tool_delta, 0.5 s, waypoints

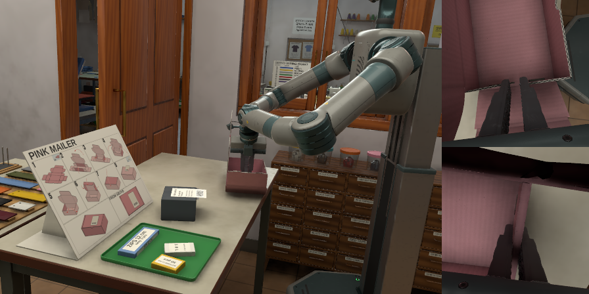R 139 510 1644, -1 100 0, 5 0 100, 9. L 125 459 1410, 4 94 34, 100 -3 -5, 15. Base. Camera 535, 1 24 97, 100 -6 0

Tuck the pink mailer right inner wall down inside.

R500502503500499500492 L497502444499502480525 B500500500
